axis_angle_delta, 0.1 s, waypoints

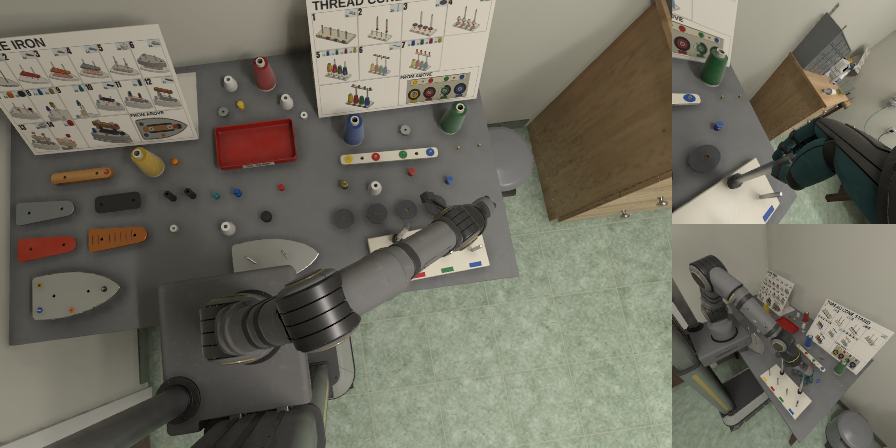R 220 -485 170, 0 2 -100, 37 -93 -2, 4, tips 10 33 103, 19 48 104, 3 50 104. Base. Camera 60 -174 1095, 19 -3 -98, -15 -99 0

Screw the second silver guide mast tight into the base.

position: 0.0 -0.4 0.2; rotation: -0.02 0.00 -1.00 55.2; gripper: 0.0; thumb: 0.6 1.5 -0.6; index: -0.1 -0.8 -0.3; middle: 0.1 -0.7 -0.2
base: 0.0 0.0 0.0
